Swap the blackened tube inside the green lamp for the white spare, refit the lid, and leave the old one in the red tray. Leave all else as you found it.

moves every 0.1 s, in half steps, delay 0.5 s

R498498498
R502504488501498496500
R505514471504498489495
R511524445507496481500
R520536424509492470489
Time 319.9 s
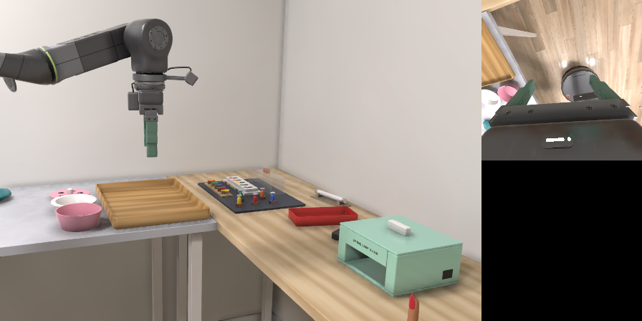C513 R454556509500600500522500403110e376512460

R523544409512490465500
R522548401512490463484
R522550399512490462500
R522550401512490462497
R520548403512492463500
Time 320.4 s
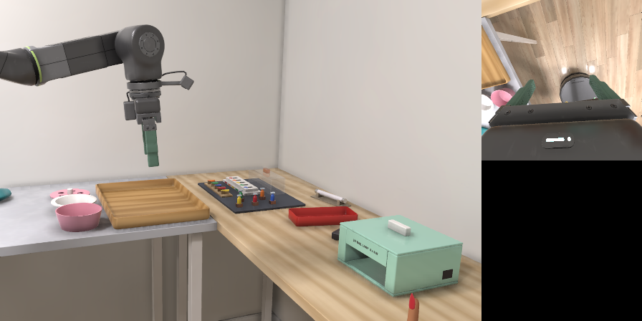C513 R456560501511599504525501403110e372509454

R519546408510492466500
R516538424508494472500
R511526445505496481500
R505514471
R502506489
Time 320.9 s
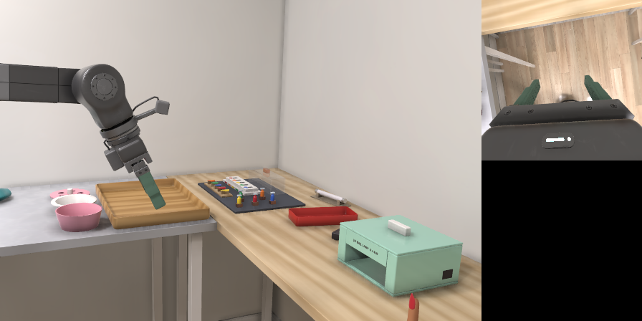C513 R462574474542589517535502406090e354502435

R500502498
hold
hold
B502500500
B508500500
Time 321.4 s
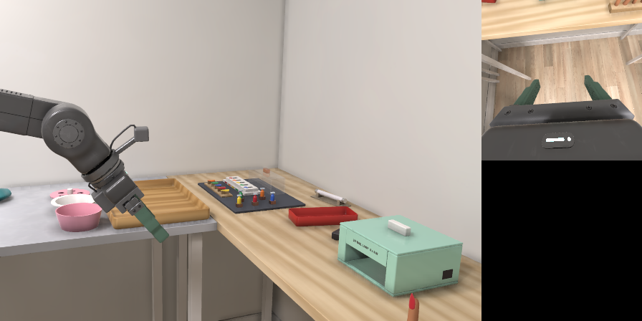C513 R465581459557579524539500408090e347501430

B516500500
B524501500
B532501500
B539501500
B545501500
B550502500
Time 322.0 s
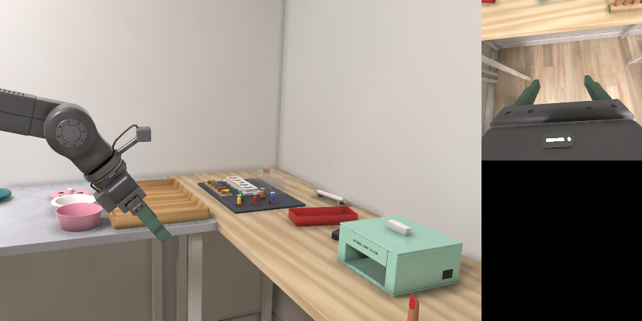C513 R467581460557579524539500408090e348501431

B556502500
B561502500
B564502500
B567502500
B569502500
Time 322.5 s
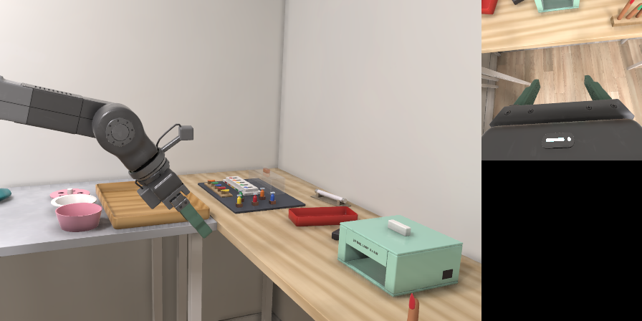C513 R486581468556579524539500408090e365501438

B571502500
B571502500
B570502500
B569502500
B567502500
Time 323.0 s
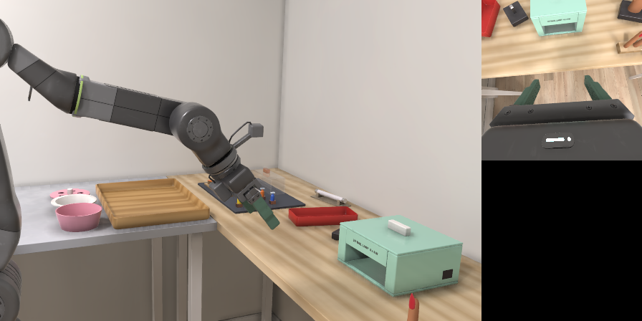C513 R517581481556579524539500408090e396501451

B563502500
B559502500
B554501500
B549501500
B543501500
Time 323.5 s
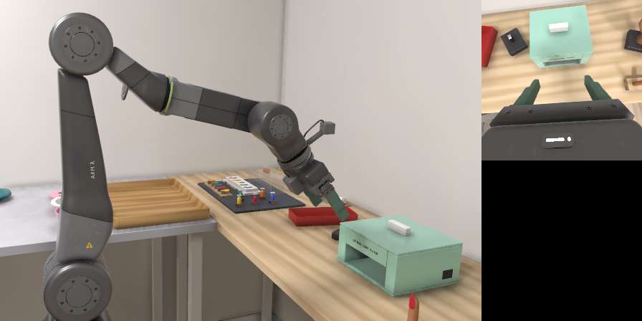C513 R553582496556579524539500408090e432501465

B536501500
B528501500
B521501500
B514501500
hold
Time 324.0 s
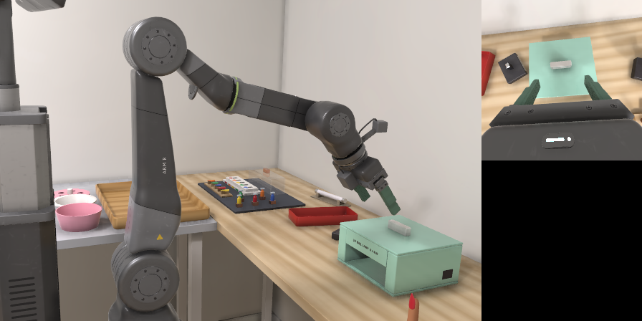C513 R581582507556579524539500408090e461501477

hold
hold
hold
hold
R498518500500500500491
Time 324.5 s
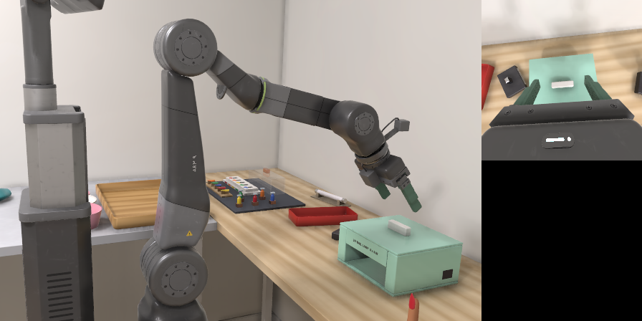C513 R592582512556579524539500408090e474501483

R498538500500500500486
R500552502
R505558503
R507550505
R505536503
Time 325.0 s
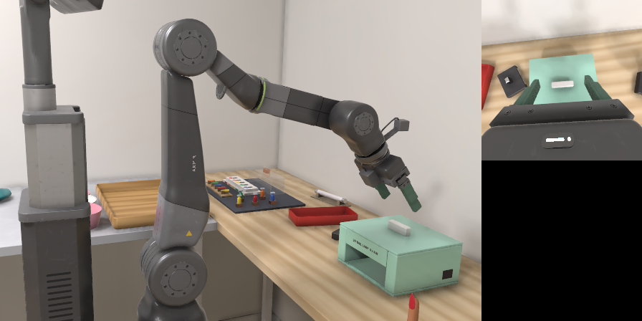C513 R592582512556579524539500408090e474501483

R502516502
R500504500
hold
R498498498500498500471
hold
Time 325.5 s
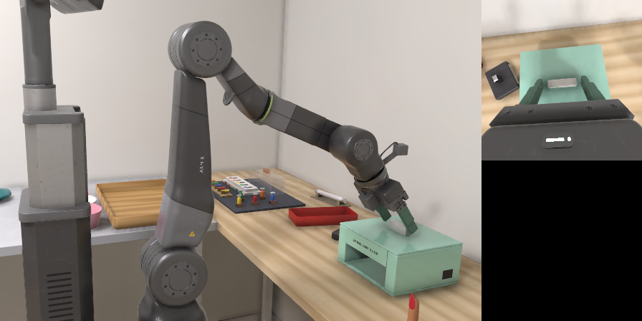C513 R593596513556579524539500408076e481502485

hold
hold
hold
hold
hold
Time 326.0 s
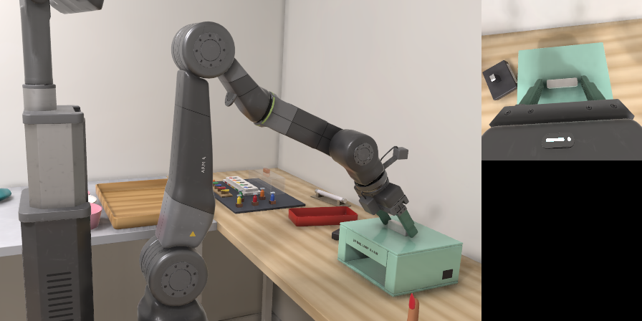C513 R593597513556579524540500408076e482502486

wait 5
R496482501
R489464508
R470454525
R448452543
R424456557
R410464568
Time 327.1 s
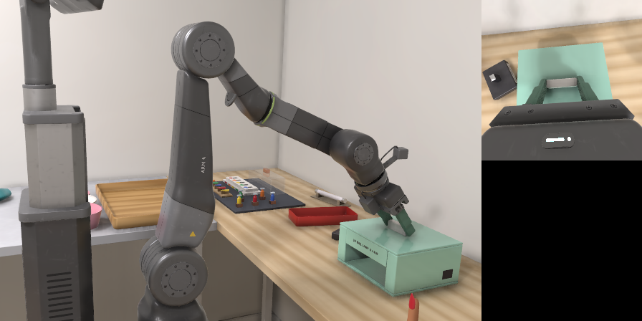C513 R593597513556579524540500408060e482502486

R404476571
R402488571
R402500571502500500500
R400510569
R399524566
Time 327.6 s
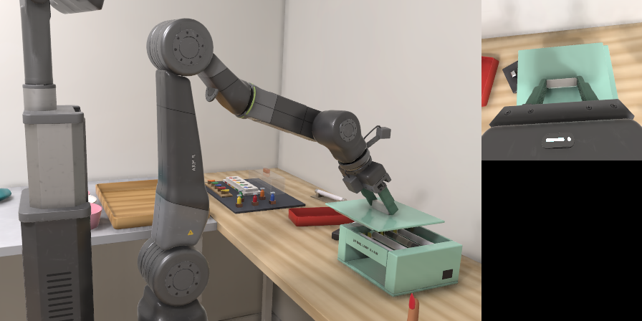C513 R585587519556579524539500408060e470501481

R400536559
R406552546
R418568530
R450586504
R483598485500500500500
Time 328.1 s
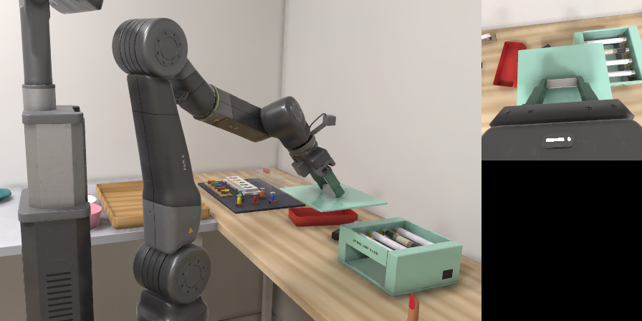C513 R556584540557579524539500408060e461502470

R501594480
R504580485
R503554491
R499532496
R498514498
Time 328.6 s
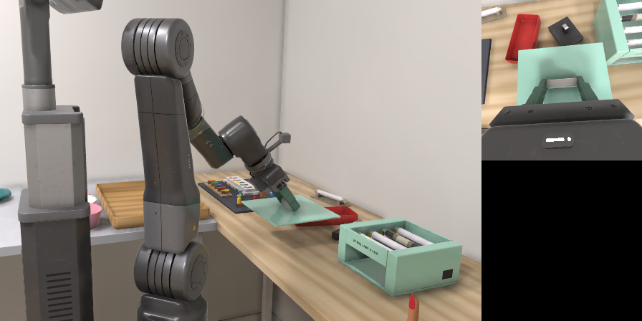C513 R535599550557578524539500408060e465502471

hold
hold
R502500500498500500517
hold
R500500500500500500500
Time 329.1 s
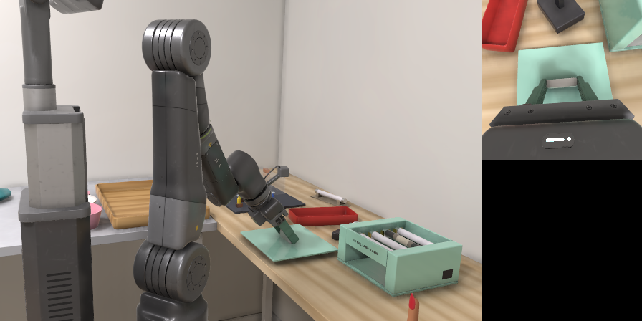C513 R535618547557579524539500408060e471501485

hold
hold
hold
R502496500
R502480500
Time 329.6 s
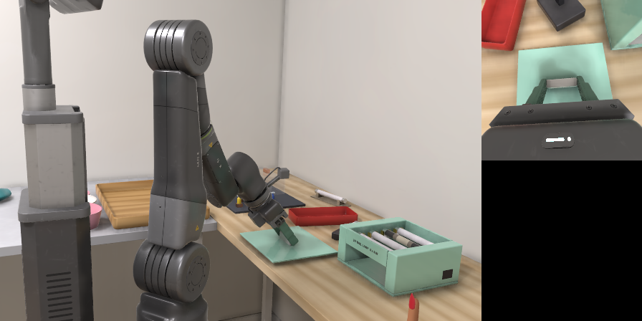C513 R535618547557579524539500408060e472501486

R504464497500502500500
R518458489502516500500
R541458479504532499490
R564450469506550499500
R579440462508564497473
R586434459508570497500
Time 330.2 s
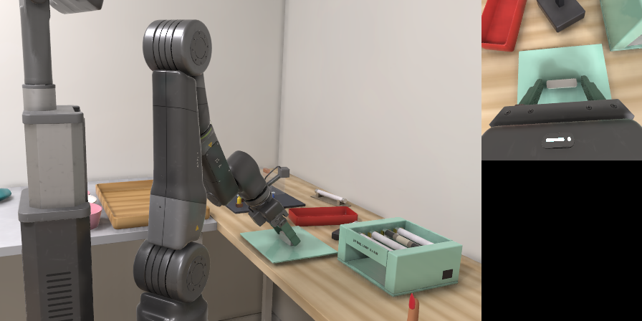C513 R535616547557579524539500408077e471501484

R588432455508572497460
R591444450508574497470
R594462446508574497488
R600480443508572497500
R600492441508572497500
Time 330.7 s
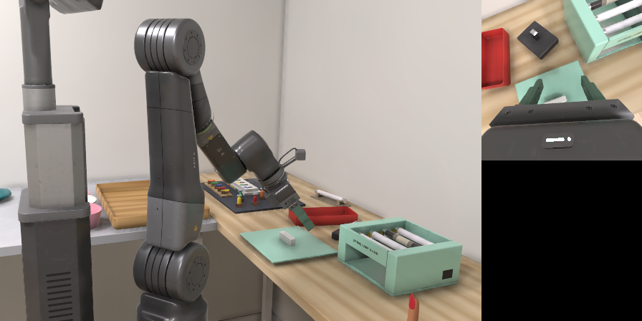C513 R547603541562578506505504400077e469501480

R598502443508570497500
R591506448507564495500
R570506460505550495500
R546506470502534498500
R522504484500518498500
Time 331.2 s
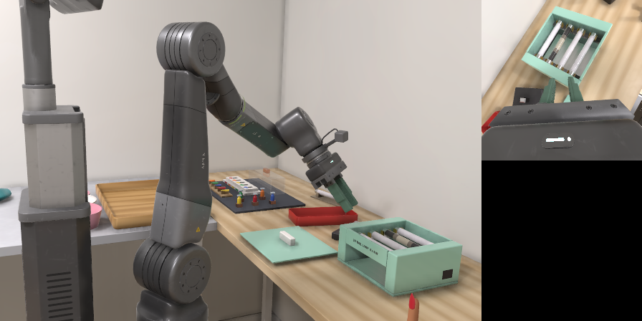C513 R572591528555578471442512420025e479502492

hold
R500498498
hold
hold
hold
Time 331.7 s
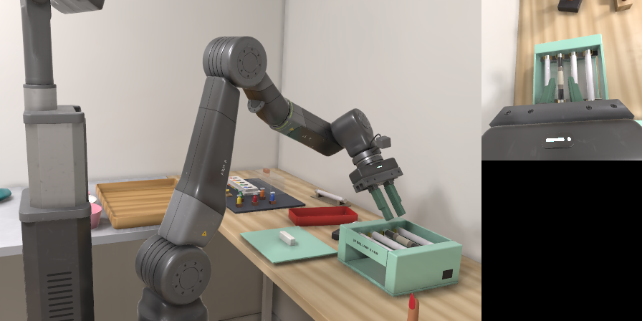C513 R593592516537580452410517459025e498508504

R504514497
R509532494
R515548491
R515552491
R511546494
R507532495
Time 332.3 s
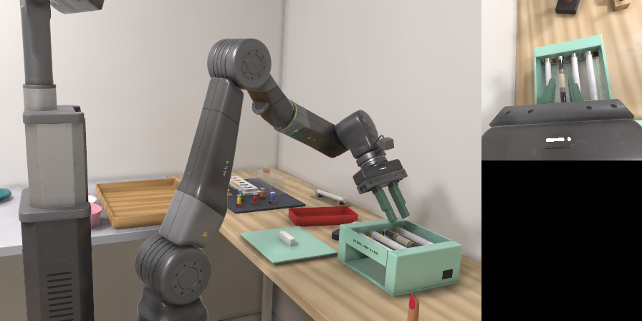C513 R594593515536579451409517461025e500508504

R501516496
hold
hold
R500498500502500500475
hold
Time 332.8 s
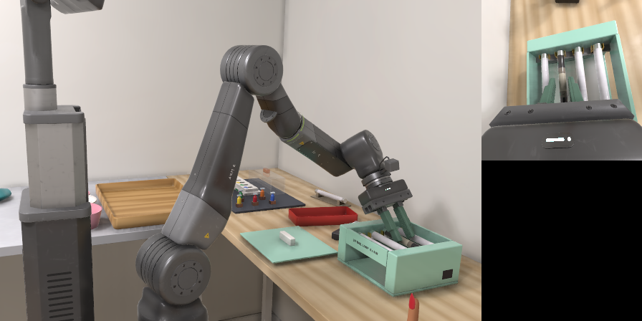C513 R597605514536579451409517461025e506511507

R498498498500500500500
hold
hold
hold
hold
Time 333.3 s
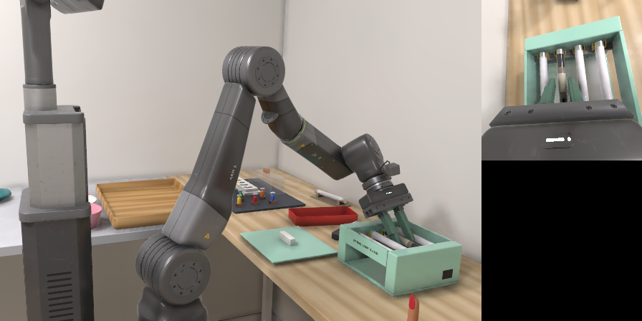C513 R598607513536580451409517462025e507512508

hold
R500490500
R500480500
R500464500
R496462501
R495464509500494500500
R490468524498488500500
R480472550496478503500
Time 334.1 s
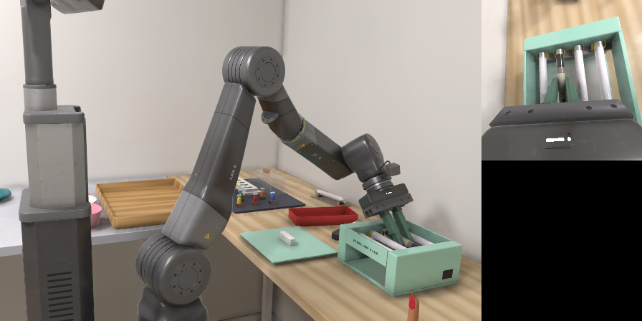C513 R598606513536580451409517461015e507512508

R472474576494466503500
R465474593494456503500
R461478604496452503500
R459486608496450503500
R460494610494450503500
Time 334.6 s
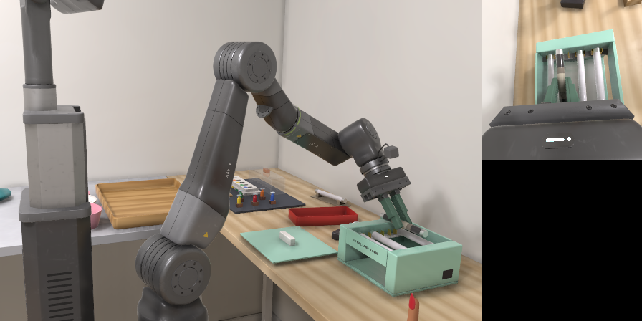C513 R596597517539579453412517456015e503510506

R459512608494450503500
R461530606495452505500
R460542602495452505500
R460546600496452503500
R460544602496452503500
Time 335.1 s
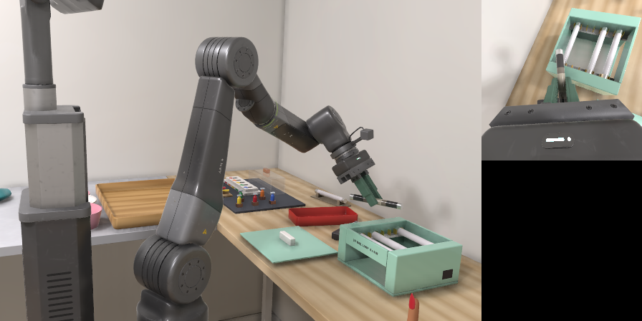C513 R587591545554578469438511422015e493508508

R459540604495452505500
R460534600495452505500
R462528589496456503500
R473522567498466502500
R481516544498478502500
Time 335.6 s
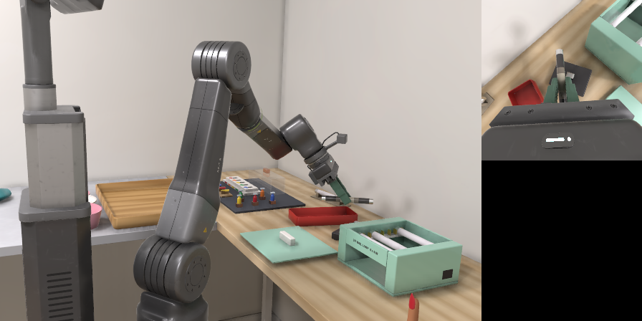C513 R576601573561579490479505402015e491510516

R491506520
R497500505
hold
hold
R500500498500498500500
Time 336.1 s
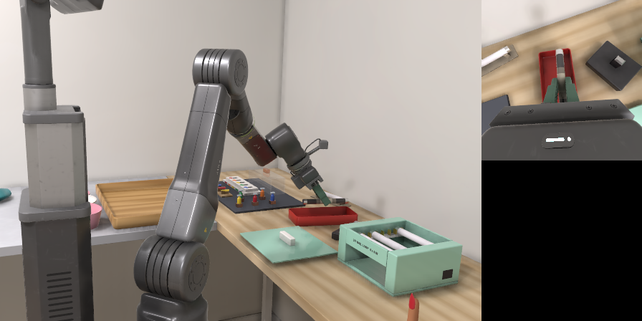C513 R567609597559580510516500401015e490513526

R500502498
R501514496
R503528495
R504536497
R502536498
R499532496
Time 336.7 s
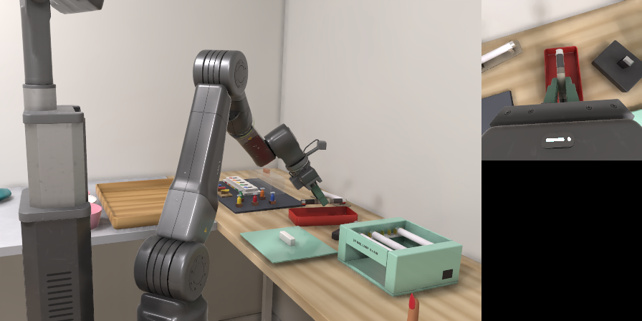C513 R566610599558581511519500402015e490514527

R499524496502500500512
R500510498
R500502498500500500500
hold
hold
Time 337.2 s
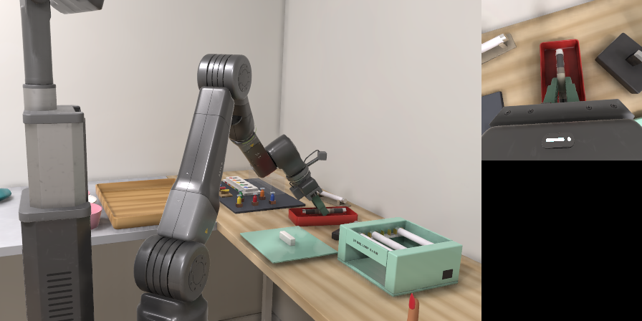C513 R567618599558581511519500402015e492516531

hold
hold
hold
hold
hold
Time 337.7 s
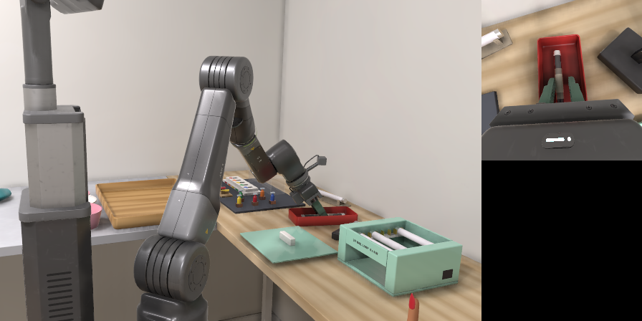C513 R567621599558581511519500402027e493517532

R499496496
hold
hold
hold
hold
hold
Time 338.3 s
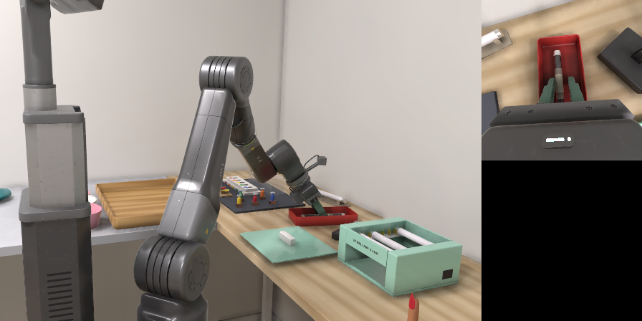C513 R567621599558581511519500402027e493517532

hold
hold
R500478498
R500460500
R504456510505506505500
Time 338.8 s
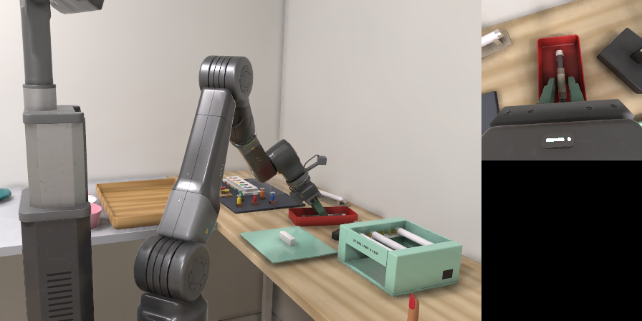C513 R567620598558581511519500402027e493517532

R506466521511514514500
R511474543519524527500
R515476562526532536504
R516478572532538543500
R514480571532540545510
